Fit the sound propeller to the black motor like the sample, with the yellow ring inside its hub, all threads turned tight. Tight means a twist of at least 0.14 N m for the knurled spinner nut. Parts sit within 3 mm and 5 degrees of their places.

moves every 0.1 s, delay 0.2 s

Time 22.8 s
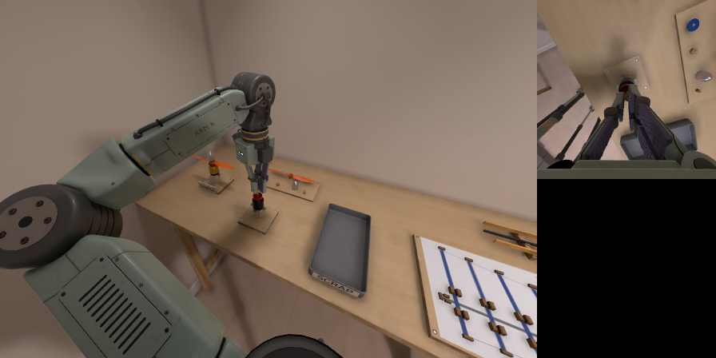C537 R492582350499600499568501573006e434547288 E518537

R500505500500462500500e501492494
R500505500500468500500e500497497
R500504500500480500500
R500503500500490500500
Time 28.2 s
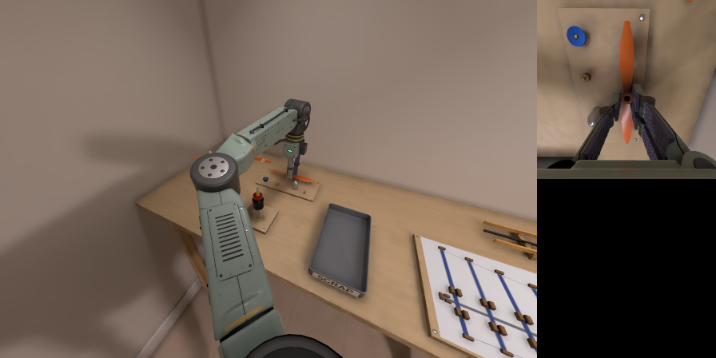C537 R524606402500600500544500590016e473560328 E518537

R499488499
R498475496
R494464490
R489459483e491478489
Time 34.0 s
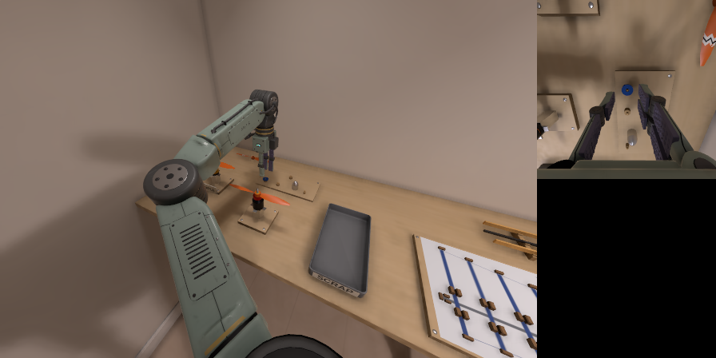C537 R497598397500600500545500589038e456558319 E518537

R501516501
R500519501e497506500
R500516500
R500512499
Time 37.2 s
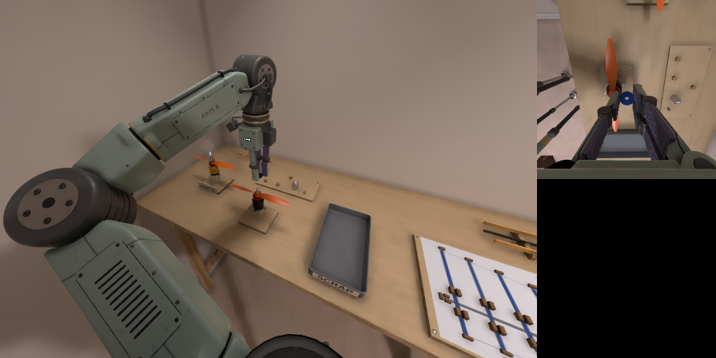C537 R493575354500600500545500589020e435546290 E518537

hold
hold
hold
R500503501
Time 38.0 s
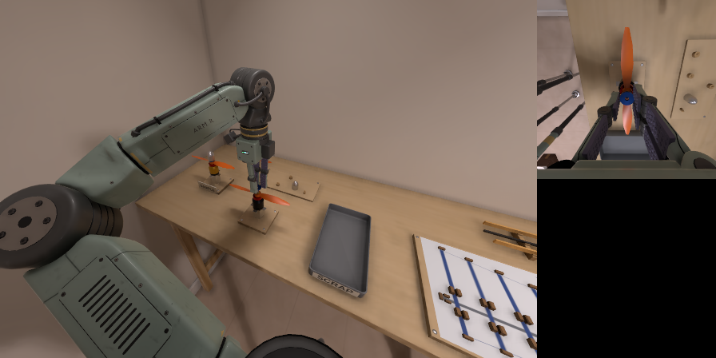C537 R492581350500600499545501589020e433549289 E518537

R500508500
R500505500
hold
hold
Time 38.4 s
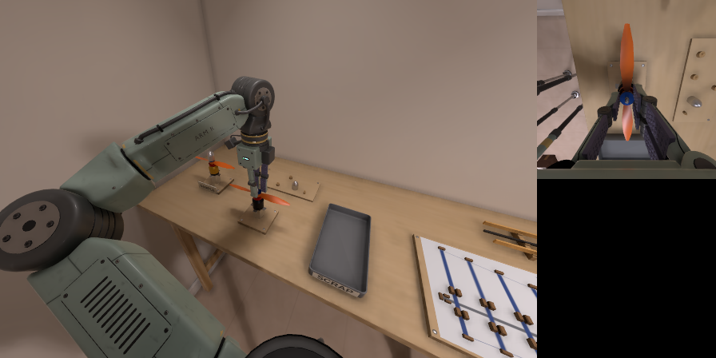C537 R492584350500600499545501589020e432551289 E518537

R500500500500500500511
hold
hold
hold
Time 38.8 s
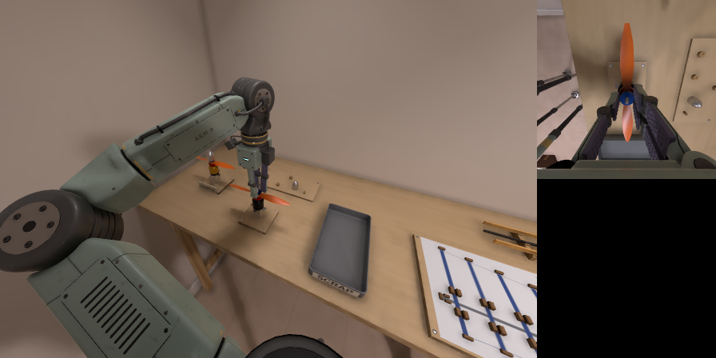C537 R492584350500600499545501589028e432551289 E518537

R500498500
R501488501500499500500e504491500
R503479504500495500509e508484501
R511482511500480500500e514480507
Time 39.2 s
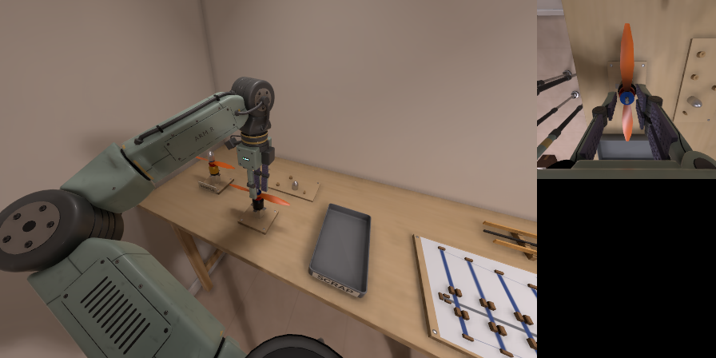C537 R492582350500600499545501589031e433550289 E518537

R518492518500464500500e519477511
R523499524500456500500e523477514
R525501525500455501500e523487521
R527502527501453501500e524496527
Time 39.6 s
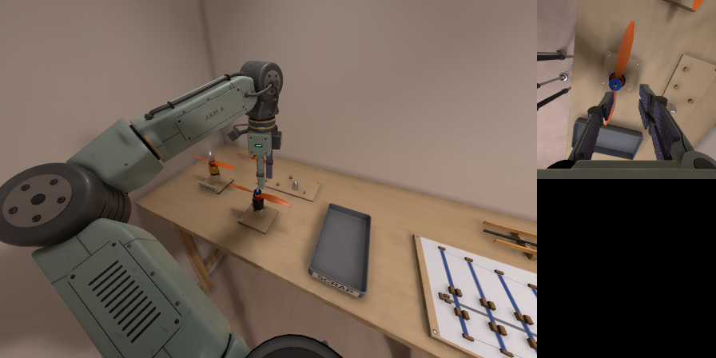C537 R499577357500600499502501600040e441540293 E518537

R527505528501453500500e523505530
R528508529501453500500e524504527
R528510528501454500500e525505527
R529513529501453500500e526508527
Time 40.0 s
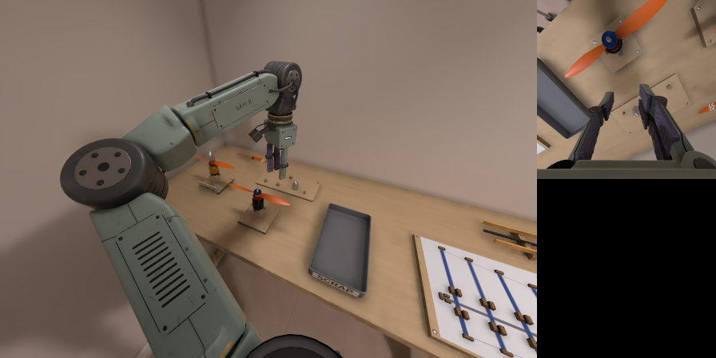C537 R511579369500600499438501578040e451540306 E518537

R527519529501454500500e526507523
R525528526501460500500e523506519
R522533522501468500500
R514531514501482500500
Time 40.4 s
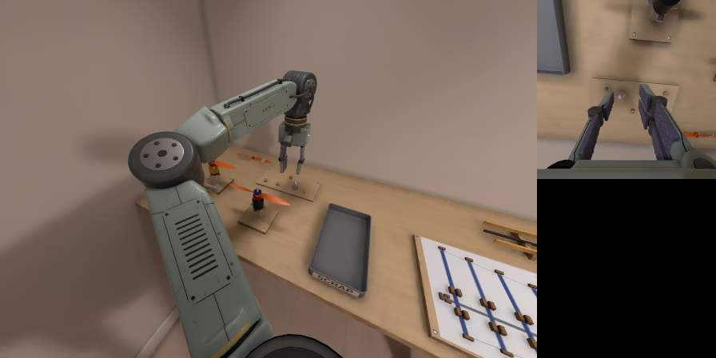C537 R523587381500600499403500523040e463543316 E518537

R506525507
R501514502
hold
hold
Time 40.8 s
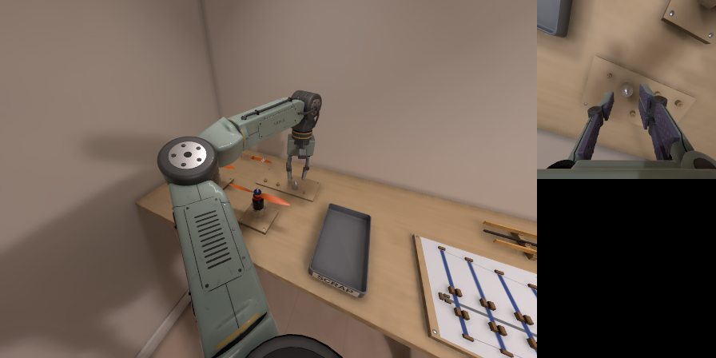C537 R526598385500600500400500507040e465548320 E518537

hold
R500509500
R500517501e498505501
R500520501
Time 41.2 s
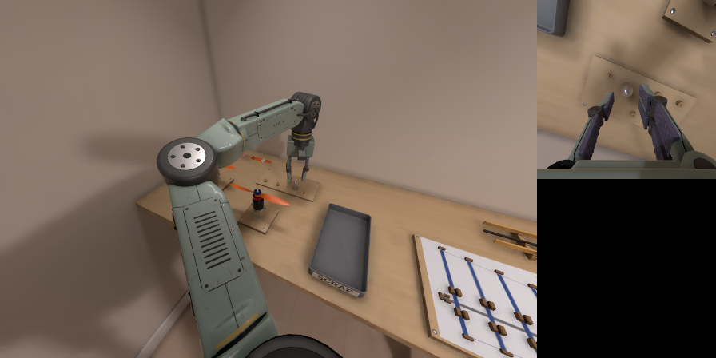C537 R526599386500600500400500507040e465548320 E518537

R500517500
R500514499
R500510500
hold
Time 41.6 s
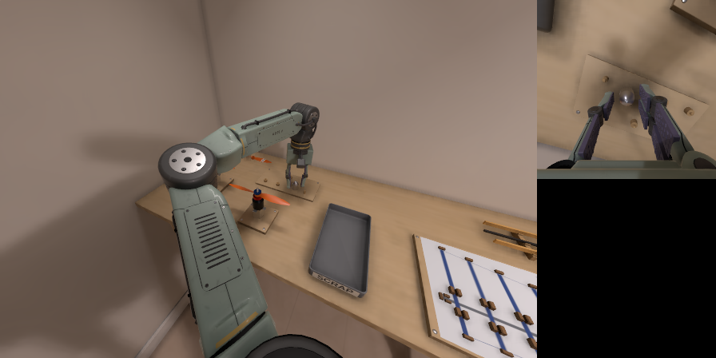C537 R526607386500600500400500507040e464551321 E518537

hold
R500500500500500500474
R500500500
hold
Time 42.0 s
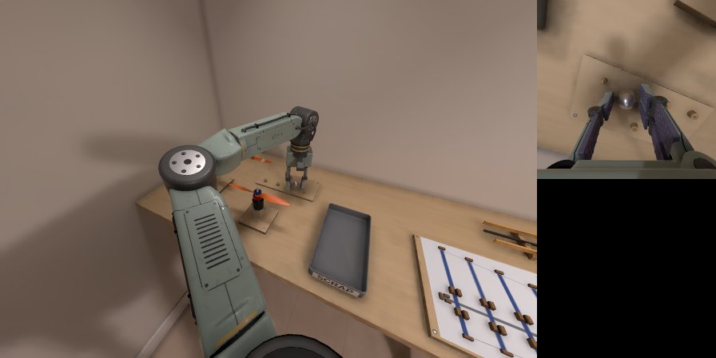C537 R526608386500600500400500507040e464552321 E518537

hold
hold
hold
hold
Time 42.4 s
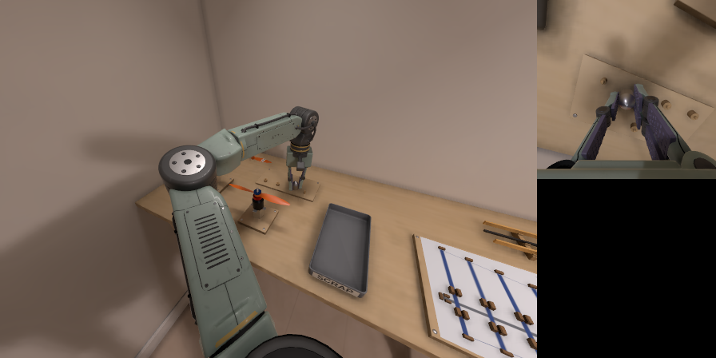C537 R526608386500600500400500507023e464552321 E518537

hold
hold
hold
R499488499
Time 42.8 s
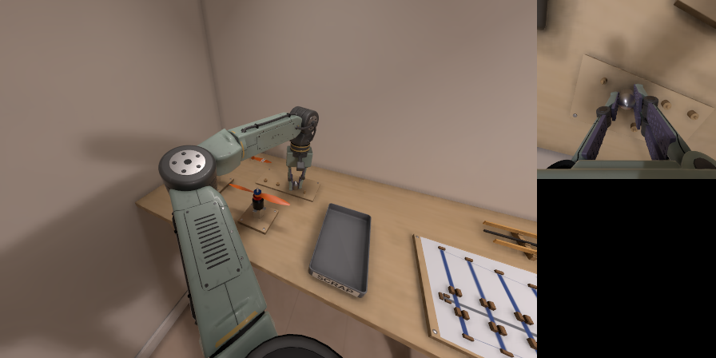C537 R526608386500600500400500507023e464552321 E518537

R498476498500498500500e501487495
R495464494500488500500
R490457490500477500500e495487491
R485456485500467500500e490485486
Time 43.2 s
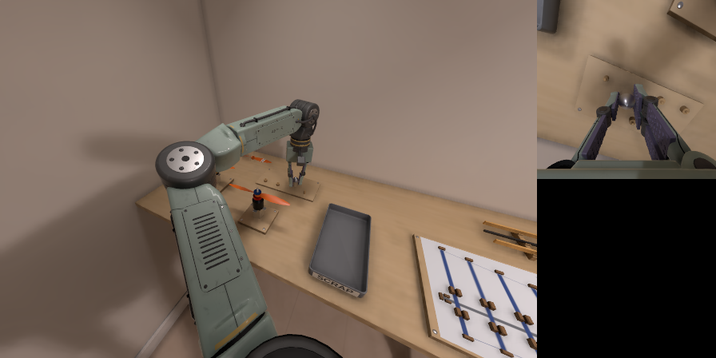C537 R525599384500600500400500500023e464547319 E518537

R481462481499460500500e486486483
R479469478499457500500e483488481
R478475477499457500500e482489479
R477480477499457500500e481494480
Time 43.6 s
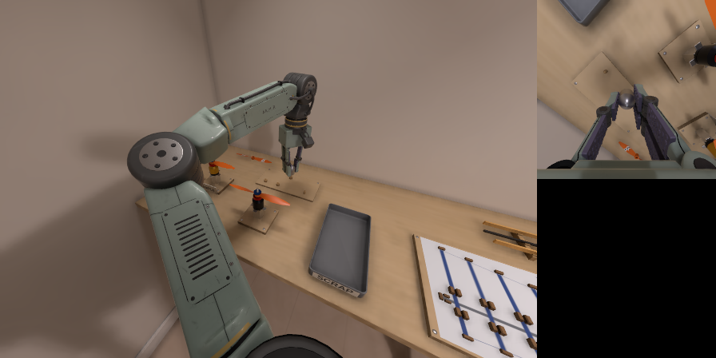C537 R518582377500600500415500447023e458541312 E518537

R477483476499456500500e481493478
R477488476499456500500e480497479
R476490475500455500500e479497476
R476494476499456500500e479502478
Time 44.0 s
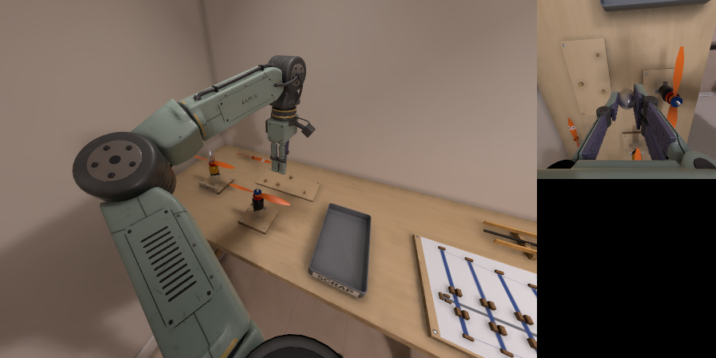C537 R508574366500600500465500406023e449538302 E518537

R476496476499456500500e479507480
R477501477499458500500e480508480
R478504478499461501500e481510481
R483508482499475500500e484510485
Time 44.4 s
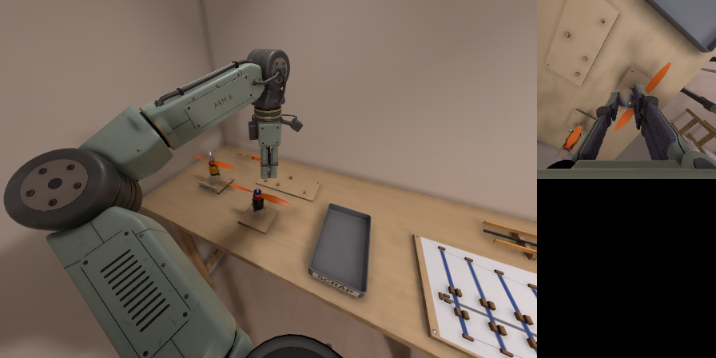C537 R498573356500600500528500404023e440540292 E518537

R489511489499488500500e489508489
R495508495
hold
hold
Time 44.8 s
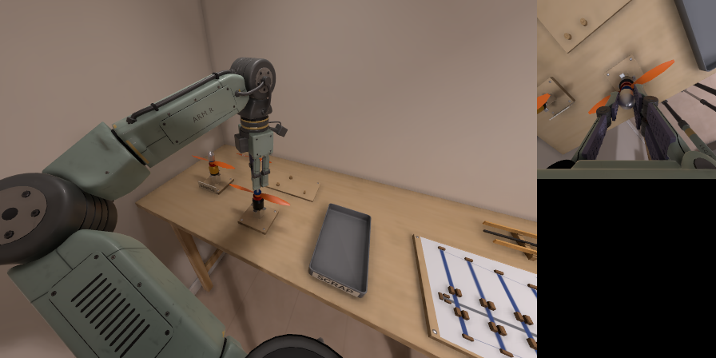C537 R493576351500600499551499414023e435543287 E518537

R500503500
R500507500501500500500
R500507500
R500506500
R500505500
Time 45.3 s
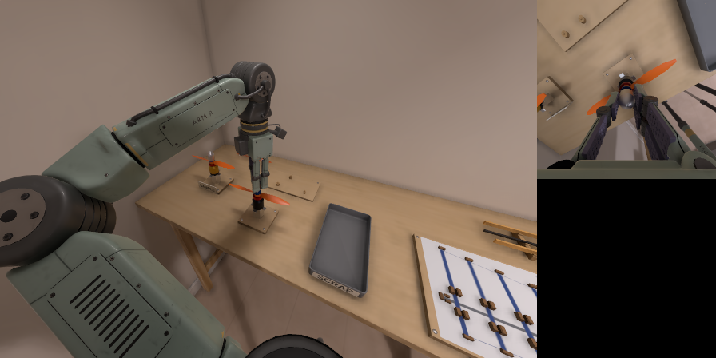C537 R493578350500600500551500414023e434544287 E518537

R500504500500504500500
R500502500500525500500e500500500
R500501500500547500500e499505503
R500501500500557500500e498512507
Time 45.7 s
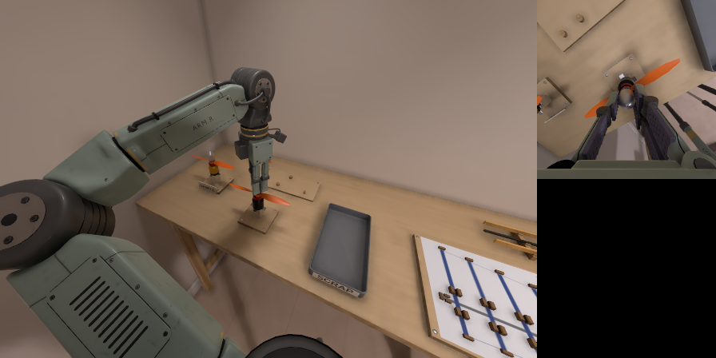C537 R493580350500600500545500410023e434545287 E518537

R500501500500559500500e499508505
R500501500500561500500e500503502
R500501500500561500500e500503502
R500501500500559500500e500501500
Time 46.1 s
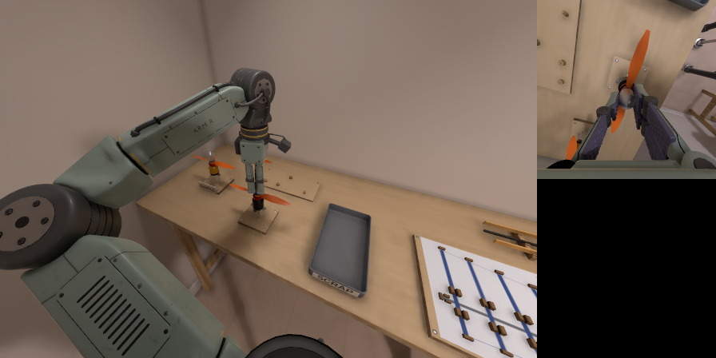C537 R493580350500600500463500407023e433548289 E518537

R500500500500561500500e500500500
R500500500500560500500e499500499
R500500500500560500500e499500499
R500500500500561500500e500501500
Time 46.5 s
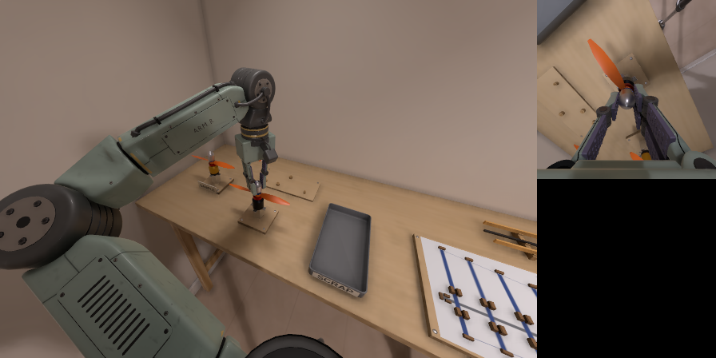C537 R493580350500600500405500470023e433549289 E518537

R500500500500560500500e500499499
R500500500500561500500e499500499
R500500500500561500500e499501500
R500500500500559500500e500499499
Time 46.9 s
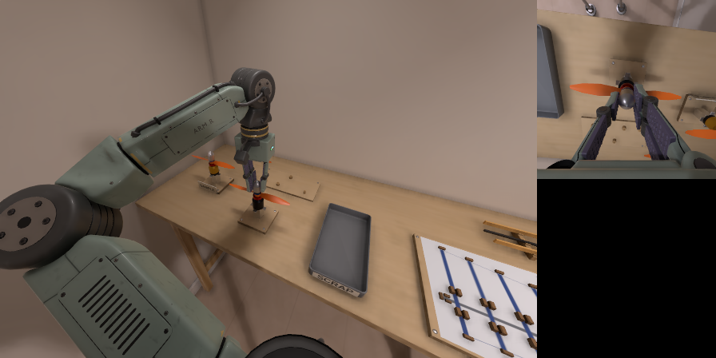C537 R493580350500600500417500556023e433549289 E518537

R500500500500561500500e500501500
R500500500500561500500e500502501
R500500500500561500500e500500500
R500500500500561500500e500500500
